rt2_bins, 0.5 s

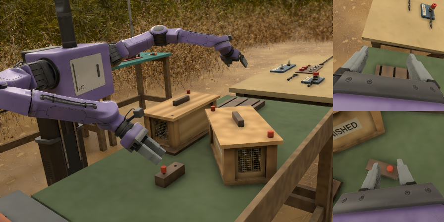R 573 -242 98, 74 16 -66, 21 -98 0, 41. L 603 664 224, 18 75 -63, 97 -24 0, 92. Base. Camera 1011 -995 528, -44 84 -31, 89 44 -8

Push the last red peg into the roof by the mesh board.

0 138 130 107 128 128 128 144 128 128 128 128 128 128 6 128 128 128
